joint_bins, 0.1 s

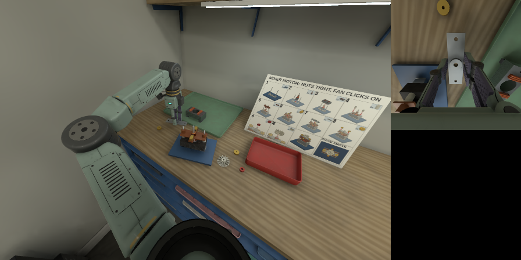R joints -55 102 82 81 79 100 -104, 782 134 929, -1 0 -100, 97 -23 -1, 31. Torso joints 613. Base. Head 3 42. Camera 240 5 1350, 74 4 -67, 5 -100 0

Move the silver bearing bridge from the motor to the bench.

128 125 131 129 130 125 128 43 128 128 128 128 128 128
